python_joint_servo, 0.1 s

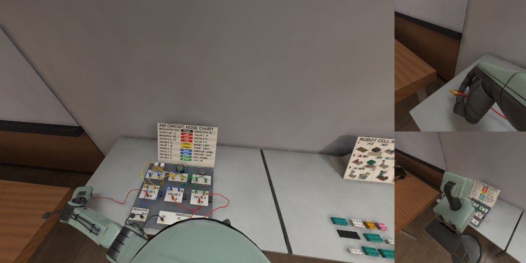R joints -71 32 53 -28 -46 74, 367 699 35, -7 40 -91, 96 29 6, 0, tips 22 42 128, 25 67 130, 8 54 75, -13 52 67. Torso joints 755. Base. Head 3 44. Camera 112 5 889, 72 4 -70, 5 -100 0
arm.servo_j([-1.239, 0.565, 0.920, -0.480, -0.800, 1.291])
arm.gripper.move(0.000)
arm.move_thumb(0.022, 0.042, 0.128)
arm.move_index(0.025, 0.067, 0.130)
arm.move_middle(0.008, 0.054, 0.075)
arm.move_ring(-0.013, 0.052, 0.067)
torso.move(0.755)
base.move(0.000, 0.000, 0.000)
head.move(0.053, 0.769)

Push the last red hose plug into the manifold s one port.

arm.servo_j([-1.236, 0.502, 1.087, -0.436, -0.892, 1.224])
arm.move_thumb(0.024, 0.050, 0.124)
arm.move_index(0.027, 0.058, 0.125)
